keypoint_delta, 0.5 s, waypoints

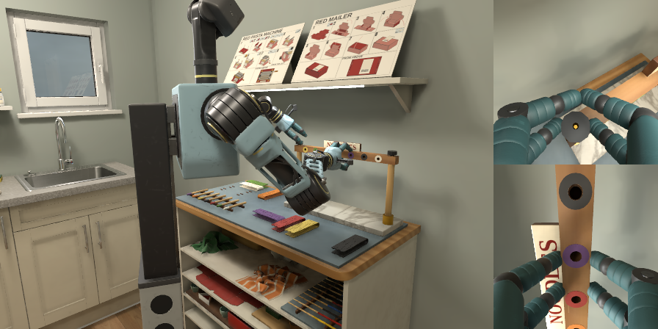R 373 221 1236, 70 -1 71, 1 100 1, 21, tips 19 -18 131, 19 19 131, -19 19 131, -19 -18 130. L 236 178 1425, 74 66 12, 16 0 -99, 0, tips 19 10 126, 19 -2 123, -19 -20 130, -19 20 130. Base. Camera 1368, 0 20 98, 100 2 0

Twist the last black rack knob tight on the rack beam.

R501504501500515500500485499t500532483i501455467m501456469r501546462 L518502569444496355476496345t500486491i500519484m500539475r500462477 B500500500
